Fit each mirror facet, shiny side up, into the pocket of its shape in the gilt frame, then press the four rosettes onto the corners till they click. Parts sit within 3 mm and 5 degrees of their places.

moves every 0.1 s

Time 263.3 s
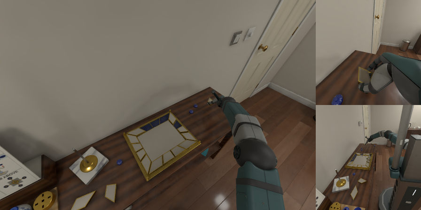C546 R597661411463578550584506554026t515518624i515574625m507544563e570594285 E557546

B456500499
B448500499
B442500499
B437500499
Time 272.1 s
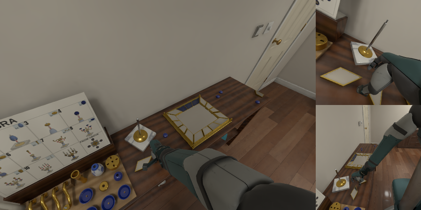C546 R491666316485599497476499597039t515510625i516584626m507543574e532543244 E557546

R469505476500487497500
R480506485500492498500
R489506492
hold
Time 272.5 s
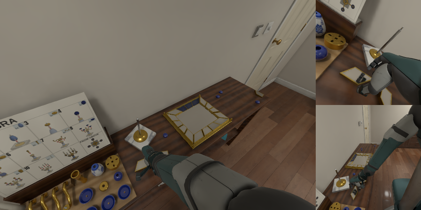C546 R485668310488599496467500594039t515510625i516584626m507543574e528544243 E557546

hold
R499500500500500500500
R499500500
hold
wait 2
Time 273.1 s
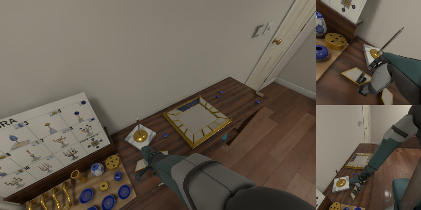C546 R484668310488599496466500594039t515510625i516584626m507543574e528544243 E557546

R495502498500499500500
R491505497500498500500
R490510498
R492513498500499500500t500504500i500496500
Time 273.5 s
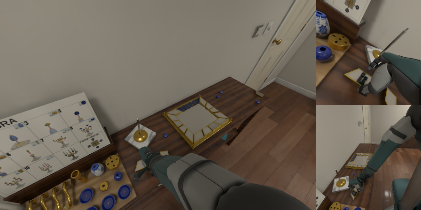C546 R481671310488599496465500594039t515510625i516584626m507543574e526545245 E557546

R495511498500499500500
R498508499i500496500
Rt500503500i500495500
R500501500t500503500i500495500
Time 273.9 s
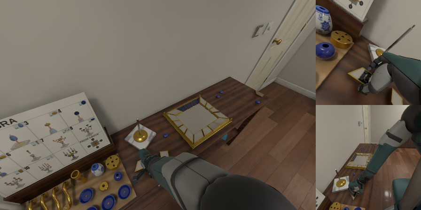C546 R480674309488599495464500593033t515513625i516580626m507543574e524547247 E557546

Rt500503500i500495500
Rt500504500i500495500
Rt500504500i500494500
Rt500501499i500498499
Rt500505499i500494499m500500499
